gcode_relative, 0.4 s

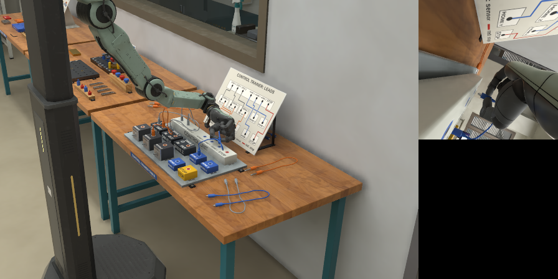R 526 -164 89, -71 -65 -27, 67 -74 0, 0, tips 24 42 129, 26 66 131, 8 54 76, -13 52 67. Base. Camera -577 -1845 1078, 48 76 -44, 85 -53 1

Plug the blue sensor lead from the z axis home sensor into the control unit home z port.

G91 G1 X-0.1 Y0.7 Z-2.7 A-0.3 B0.4 C0.0 S0.0
M100 (thumb) -0.4 -3.1 1.6
M100 (index) -0.7 2.6 1.7
M100 (middle) 0.0 0.0 -1.1
